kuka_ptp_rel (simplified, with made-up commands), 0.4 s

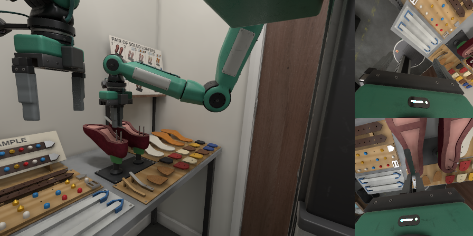R joints 18 5 -35 95 15 -107 36, 500 -59 206, 0 0 -100, 2 -100 0, 11. L joints 47 52 -81 135 -127 89 -69, 340 193 301, 0 0 -100, 50 -86 0, 110. Torso joints 923. Base. Camera -37 343 353, 55 -82 -18, -83 -56 5

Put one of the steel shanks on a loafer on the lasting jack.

R: PTP_REL {A1 1.39, A2 -0.13, A3 0.64, A4 -2.24, A5 0.46, A6 0.81, A7 -0.99}
R: GRIP(0.0)
